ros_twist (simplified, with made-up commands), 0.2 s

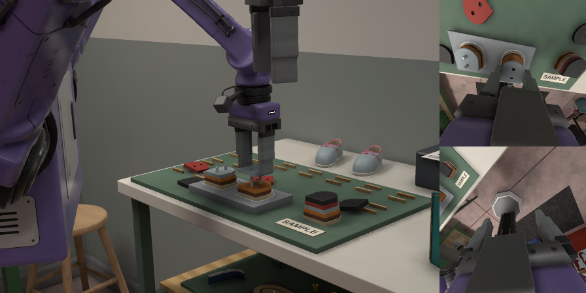R 393 -159 1178, 0 0 -100, 0 -100 0, 94. L 443 229 945, 0 0 -100, 50 -86 0, 48. Camera 219 -910 1274, 13 96 -24, 99 -15 -4

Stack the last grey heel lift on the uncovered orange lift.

right_twist: {linear: {x: 0.000, y: 0.000, z: 0.000}, angular: {x: 0.00, y: 0.00, z: 0.00}}
right_gripper: {position: 0.094}
left_twist: {linear: {x: -0.001, y: 0.000, z: -0.033}, angular: {x: 0.00, y: 0.00, z: 0.00}}
left_gripper: {position: 0.038}
